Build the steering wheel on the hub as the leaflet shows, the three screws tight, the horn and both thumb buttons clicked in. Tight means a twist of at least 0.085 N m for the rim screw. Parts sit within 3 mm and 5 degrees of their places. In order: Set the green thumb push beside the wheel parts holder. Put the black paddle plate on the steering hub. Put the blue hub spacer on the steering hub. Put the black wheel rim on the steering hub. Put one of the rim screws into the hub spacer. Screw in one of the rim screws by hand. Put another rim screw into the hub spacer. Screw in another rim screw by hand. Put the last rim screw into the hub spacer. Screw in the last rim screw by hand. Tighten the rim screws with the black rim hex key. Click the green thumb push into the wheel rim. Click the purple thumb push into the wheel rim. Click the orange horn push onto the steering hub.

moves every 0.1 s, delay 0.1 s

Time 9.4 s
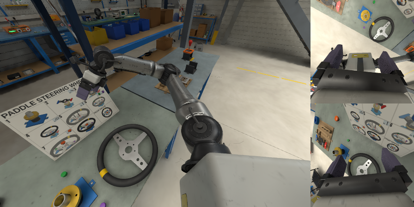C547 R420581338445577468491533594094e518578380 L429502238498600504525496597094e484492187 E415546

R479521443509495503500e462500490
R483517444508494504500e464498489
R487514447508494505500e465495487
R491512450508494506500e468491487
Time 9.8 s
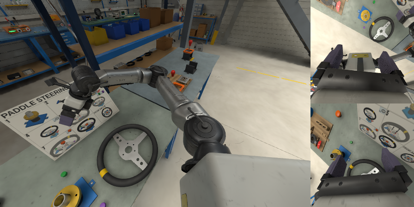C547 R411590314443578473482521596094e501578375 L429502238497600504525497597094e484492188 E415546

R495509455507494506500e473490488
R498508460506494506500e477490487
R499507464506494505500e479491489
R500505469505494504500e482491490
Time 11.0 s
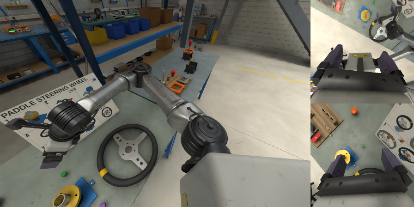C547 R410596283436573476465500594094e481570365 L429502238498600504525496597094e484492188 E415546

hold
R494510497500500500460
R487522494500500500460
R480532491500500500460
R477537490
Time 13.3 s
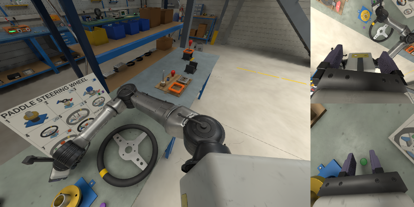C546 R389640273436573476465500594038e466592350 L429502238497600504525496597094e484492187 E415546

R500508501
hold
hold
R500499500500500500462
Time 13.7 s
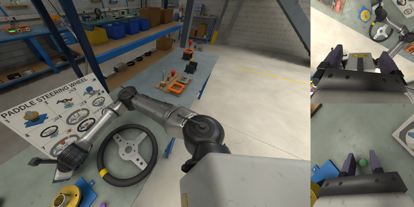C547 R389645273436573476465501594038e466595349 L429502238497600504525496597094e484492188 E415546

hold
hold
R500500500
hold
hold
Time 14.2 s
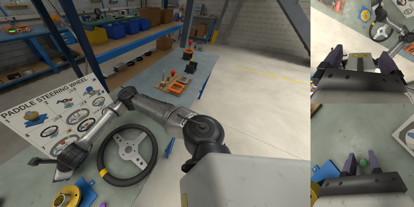C546 R389644273436573476465501594029e466595349 L429502238497600504525496597094e484492188 E415546

hold
hold
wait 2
R500493500
R499486499
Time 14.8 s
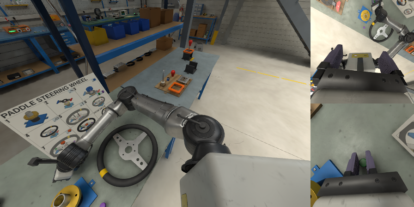C547 R389644273436573476465501594020e466595349 L429502238497600504525496597094e484492188 E415546

R494484495e494488497
R489488490500502500500
R480493481500504500500
R472498474500505500500
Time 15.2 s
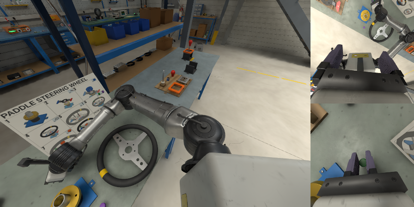C546 R386638270436573477467501594020e464591348 L429502238497600504525496597094e484492187 E415546

R465501468500506500500
R461502466500507500500
R460502464500507501500
R461501465500507501500e476500448
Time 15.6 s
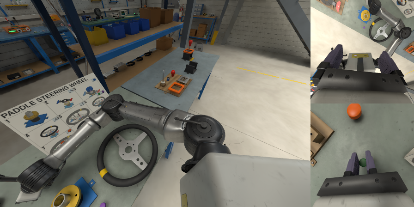C546 R371639257434573482475501597020e453593332 L429502238497600504525497597094e484492188 E415546

R465501468500506500500
R470501473500505500500
R478504481500504501500
R487508488501503501500
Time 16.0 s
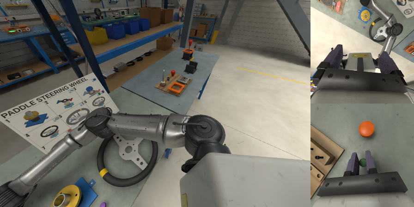C547 R358639245433573488483501599020e445594311 L429501238497600504525497597094e484492188 E415546

R494512495
R498513498
R500509500
hold
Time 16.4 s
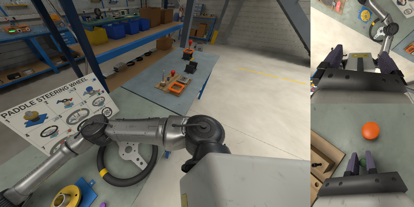C546 R355644242432573490485500599020e444596304 L429502238497600504525496597094e484492188 E415546

hold
hold
R500500500500500500510
R500500500500500500509
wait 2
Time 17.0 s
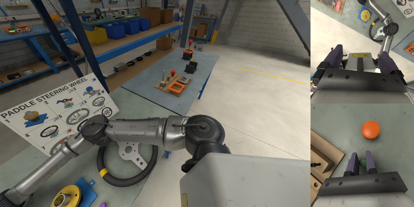C547 R355644242432573490485500599023e444596304 L429502238497600504525496597094e484492188 E415546

hold
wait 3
E506501
E525505
E553511
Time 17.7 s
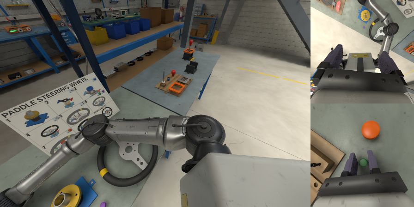C547 R355644244432573490486500599029e445596304 L429501239498600504526496596094e484492188 E415546

E586517
E616523
E641528
E657531
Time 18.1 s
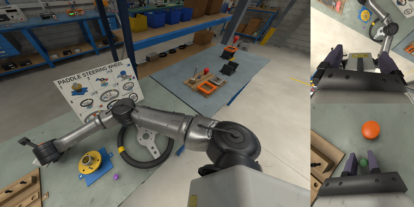C551 R369643295433573515522500598029e474595320 L436500264499600505558496581094e470491197 E436550

E663532
E660532
E648529
E628525
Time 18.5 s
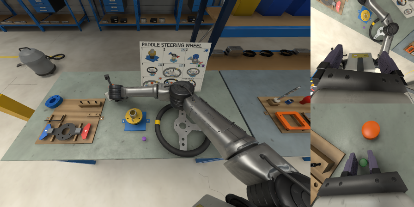C558 R438641364457573554578500562029e535593318 L471498299503600504596496526094e454489225 E475558

E600520
E565513
hold
hold
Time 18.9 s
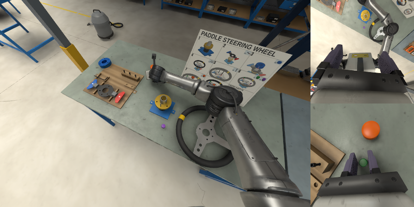C563 R496639379483573566597500526029e566591298 L499496306504600503599496485094e455487245 E498563

hold
hold
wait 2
R500499500 L499502501500500500460
R500491500 L492511505502501500460e484497500
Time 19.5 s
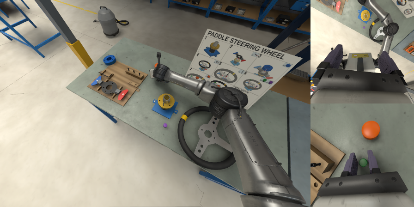C563 R500639379484573567597500523029e568591296 L501496306504600503598496483094e455487246 E500563

R502481499 L484522510503502500460e467498503
R510476494 L475533514505502499460e451501508
R521478486499500500500 L471539517506502499467e444507514
R533481478 L470542518506503498500e442514519
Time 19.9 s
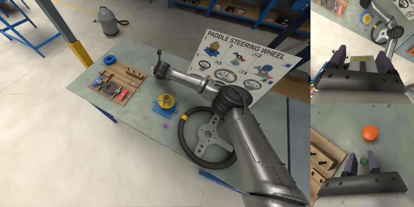C563 R501633378484573567597500523029e571588296 L495505310504600507598497480075e443487248 E500563

R541483472 L470543519506504498500e448517517
R545483470499500500500 L469544519507503499500e455516511
R545483470 L469543519507503499500e461513505
R545484470498501500500 L468543519506503499500
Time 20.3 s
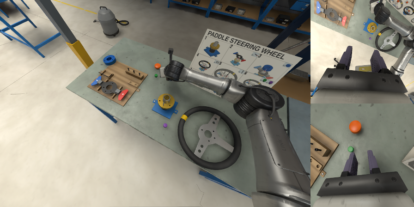C563 R517625368484573566597500523029e591584292 L482523317507598516597497476051e421493254 E500563

R544484470 L468543519506503499500
R544483469 L468543519506503499500e462525510
R545483469499500500500e544486470 L469543519506503498500e462528511
R545483470 L469544519506503498500e466526507
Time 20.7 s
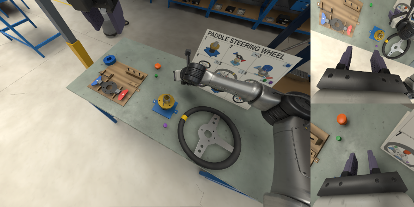C563 R535618355485574565598501522029e611580282 L469541325509596525596498471051e406500257 E500563

R545483470498500499500 L469543518507503498500e471522503
R545484469 L469543518507503498500e469529506
R544484469 L469543519506503498500e468534508
R544483470499501500500 L469544519506503498500e471534506
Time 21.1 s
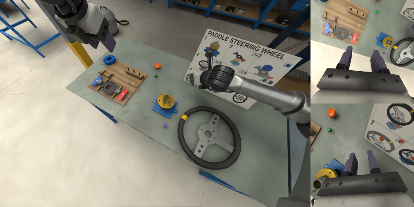C563 R553610342486575564598500522029e628574267 L456559333514593533594498467051e392511260 E500563

R544483470 L469543519506503498500e472535504
R542485471498500500500 L468543518506503498500e473539504
R538486474 L469543518506503498500
R530489480 L469543519507503498500
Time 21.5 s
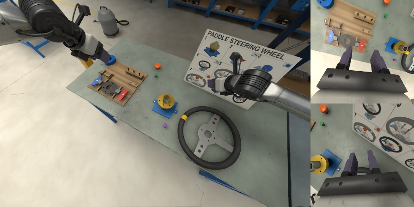C563 R571604330486576563598500521029e641571249 L443578341518590540593498462051e380527262 E500563

R521492486 L469543519507503498500e480538500
R510496493 L468543519506503498500e481539499
L468543519506502498500
R501500500 L469542519507503498500
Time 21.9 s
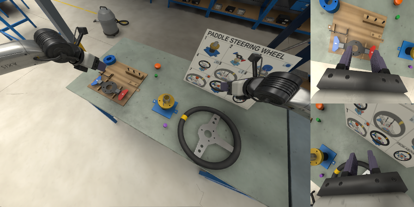C563 R581600324486576563598501521029e646569238 L430596349523585547591499458051e372542262 E500563

L469543519506503497500
L470542518506503497500
R500500500 L472539516506502497500
L479534513505502498500
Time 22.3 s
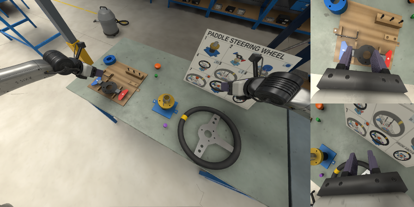C563 R581600324486577563598500521029e646569238 L417614357528580553589499454051e368555262 E500563

L486530508
L494525504
L499521502501500500500e503506504
L500513501
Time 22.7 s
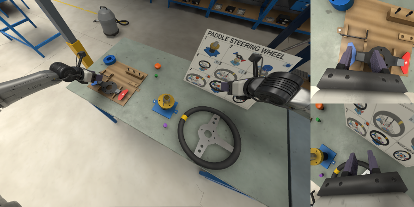C563 R581600324486577563598500521029e646569238 L411627360531577556588500452051e368564263 E500563

L500505500
hold
hold
hold
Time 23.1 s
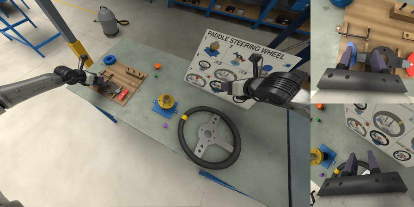C563 R581600324486577563598500521029e646569238 L411630361531576557588500452051e368564264 E500563

L501502500
L501505501500501500500
L501510500
L501512500
L500508500
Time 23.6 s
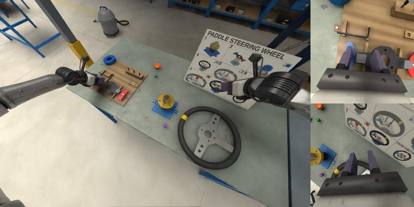C563 R581600324486577563598500521029e646569238 L411633361531577556587500451051e369566264 E500563

hold
hold
L500500500500500500460
L500500500500500500460
L500500500500500500460
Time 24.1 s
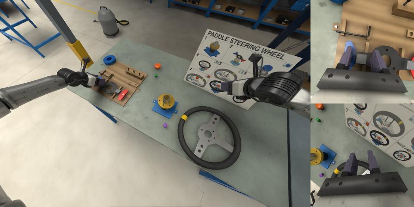C563 R581600324486577563598501521029e646569238 L411634361531576556587500451051e369567265 E500563

L500500500500500500460
L500500500500500500462
hold
hold
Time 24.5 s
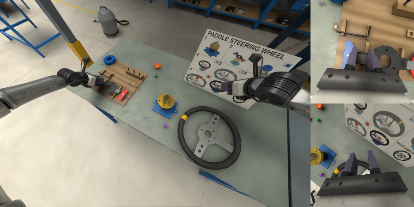C563 R581600324486577563598500521029e646569238 L411634361531576556587500451028e369567265 E500563

hold
L500491500
L502481499
L507476498
L515478495
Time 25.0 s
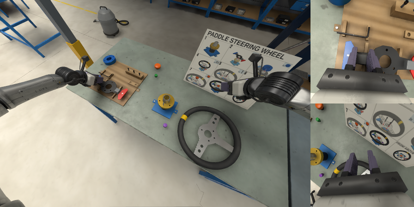C563 R581600324486577563598500521029e646569238 L411631361531576557587501451027e369565264 E500563

L527479491499500499500
L539478487e507479505
L546478485
L549477483
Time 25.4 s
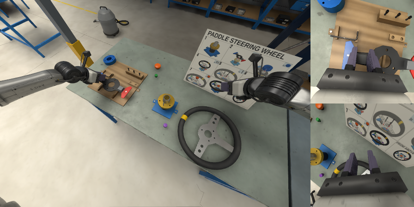C563 R581600324486577563598501521029e646569238 L422622357531577556587500452027e370558264 E500563

L550477482
L550477482e515483511
L551479483e518483513
L552482483e521484515
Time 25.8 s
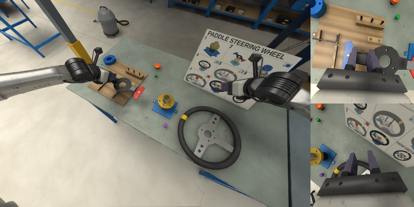C563 R581600324486577563598501521029e646569238 L442613350531577556587500452027e374550268 E500563

L553486482
L554491481
L555495481e531495522
L555498481e533495522
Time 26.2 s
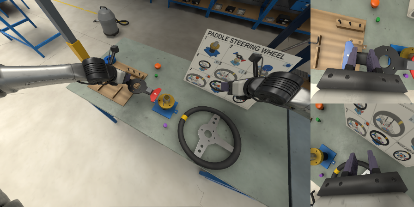C563 R581600324486577563598500521029e646569238 L464606343531577556588500452027e384545275 E500563

L554500481e537496522
L553500481e539497521
L549500483e539499519
L542501485500500499500e534499515
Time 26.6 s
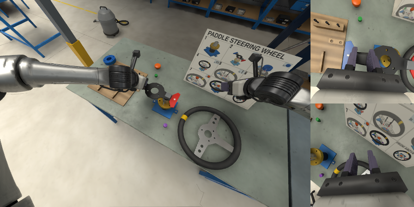C563 R581600324486577563598500521029e646569238 L487606335531577556588500452027e399543284 E500563

L527509491e523505511
L512514495
L502511499
L500504500
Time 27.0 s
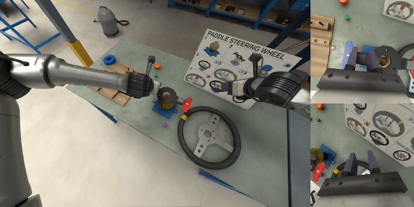C563 R581600324486577563598500521029e646569238 L499609331531577556588500452027e410545290 E500563

hold
hold
hold
hold
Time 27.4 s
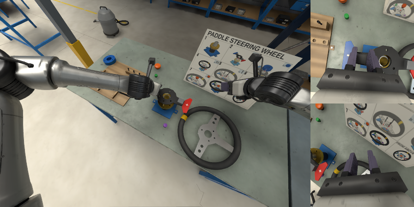C563 R581600324486577563598500521029e646569238 L499611330531577556588500452027e410546290 E500563

hold
L500500499
L501502498
L501504498501500500500
L501505498
L500506499
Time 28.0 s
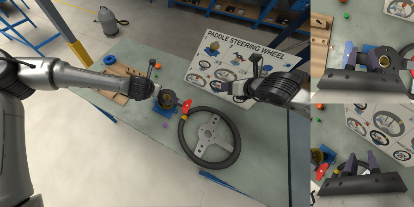C563 R581600324486577563598500521029e646569238 L500612330531576557588500452027e410547290 E500563

L500506500
L500506500
L500505500
L500505500
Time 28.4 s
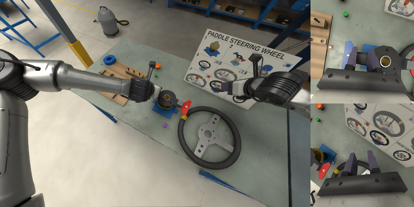C563 R581600324486577563598500521029e646569238 L500614330531576557588501452027e410549291 E500563

L500505500
L500506500
L500506500
L500506500
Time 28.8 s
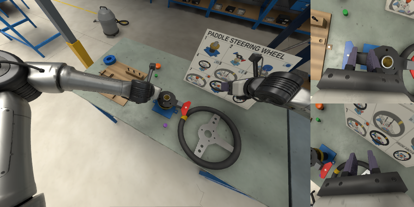C563 R581600324486577563598500521029e646569238 L500617330531576557588501452027e410551291 E500563

L500505500
L500505500
L500505500e503502501
L500506500e502501501
